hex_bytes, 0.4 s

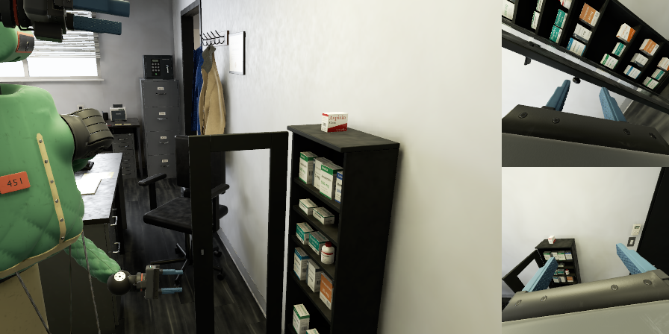R -211 -58 633, 91 11 40, 41 -15 -90, 110. L -259 797 1225, 97 10 22, -4 97 -24, 55. Camera 1591, 0 28 96, 100 -1 0

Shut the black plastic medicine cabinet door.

8008008018008008000006C2749A0E8D4983A8A7F7
